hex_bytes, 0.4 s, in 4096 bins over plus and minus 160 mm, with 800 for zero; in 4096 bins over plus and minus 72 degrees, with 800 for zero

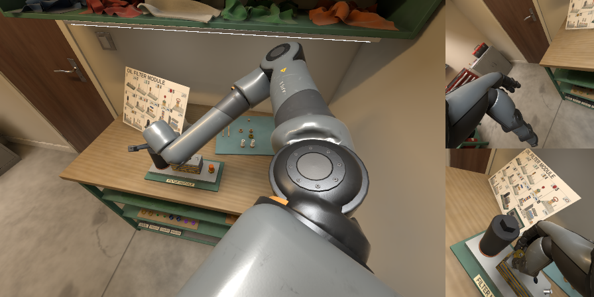R -199 508 428, 0 100 0, -13 0 99, 15, tips 16 31 122, 25 60 124, 6 64 124, -13 40 64. L -548 369 47, 0 100 0, 74 0 -67, 96, tips 17 13 122, 29 -106 123, 6 -107 125, -18 -107 121. Base. Head -48 48. Camera 624, 0 74 67, 100 0 0

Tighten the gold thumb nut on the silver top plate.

8068157FF8067F5A99FE87FE7ED8187FE80E8118007FC8007FF8027CD800800800800800800000800800800800800800800800800800800800801800802800800
